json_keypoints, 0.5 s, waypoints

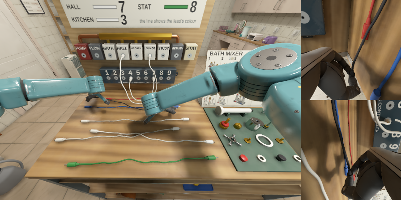R 563 -124 30, 8 -70 -71, 100 8 3, 3, tips 18 34 106, 18 58 108, 7 44 68. L 650 363 30, -5 71 -70, -100 -4 3, 3, tips 18 -33 106, 18 -58 108, 7 -44 68. Base. Head 0 41. Camera 198 0 413, 75 0 -66, 0 -100 0
{"right": {"points": [554.2, -39.6, 115.1, 552.3, -124.5, 29.6, 574.7, -122.6, 30.2], "thumb": [17.8, 33.7, 106.0], "index": [18.3, 58.4, 107.8], "middle": [6.7, 44.0, 67.9]}, "left": {"points": [656.0, 278.4, 114.5, 638.5, 362.8, 30.3, 661.1, 363.8, 29.6], "thumb": [18.0, -33.4, 106.3], "index": [18.4, -58.1, 107.6], "middle": [6.6, -43.8, 68.1]}, "base": [0.0, 0.0, 0.000], "head": [0.001, 0.722]}

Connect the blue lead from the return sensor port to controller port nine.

{"right": {"points": [555.5, -39.4, 116.6, 553.3, -124.4, 31.4, 573.3, -123.1, 31.9], "thumb": [18.5, 37.2, 104.5], "index": [19.3, 54.3, 105.6], "middle": [6.7, 44.0, 64.4]}, "left": {"points": [652.3, 278.0, 116.3, 637.3, 362.7, 32.0, 657.7, 363.3, 31.4], "thumb": [18.1, -37.5, 104.3], "index": [18.8, -54.7, 105.5], "middle": [6.6, -43.8, 64.1]}, "base": [0.6, 0.0, 0.000], "head": [0.012, 0.717]}
